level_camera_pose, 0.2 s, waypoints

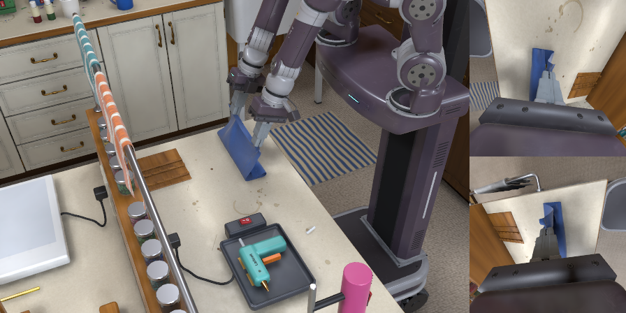R -37 873 1255, -36 92 -14, 85 38 36, 2. L 23 875 1104, -34 93 -14, -86 -37 -35, 1. Base. Camera 1780, -3 64 77, 100 4 0
R491718564464592486585538536002 L506719526466593486414463465001 B500500500

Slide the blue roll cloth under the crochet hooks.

R492719564464592486585539535001 L509721528463591484415460466001
